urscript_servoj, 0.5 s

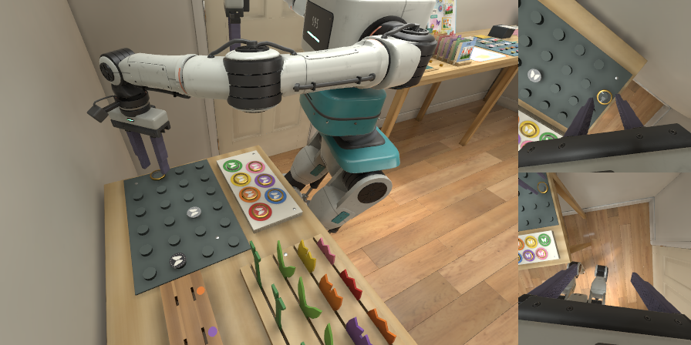R joints 116 40 -88 117 -64 97 -101, 348 -134 1030, 0 0 -100, 0 -100 0, 128. L joints 91 20 -99 59 -85 83 -79, 592 154 844, 0 0 -100, 88 -47 0, 51. Torso joints 310. Base. Camera 398 703 1285, -12 -74 -67, -99 14 2
servoj([2.0268, 0.6915, -1.5439, 2.0452, -1.1110, 1.6852, -1.7557]) # right
rq_move(0) # right
servoj([1.5912, 0.3409, -1.7299, 1.0313, -1.4754, 1.4544, -1.3775]) # left
rq_move(153) # left
set_torso([0.310])
set_base([0.000, 0.000, 0.0000])

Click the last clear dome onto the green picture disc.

servoj([2.0259, 0.6917, -1.5442, 2.0447, -1.1113, 1.6850, -1.7563]) # right
servoj([1.5704, 0.3387, -1.7369, 1.0299, -1.4881, 1.4294, -1.3745]) # left
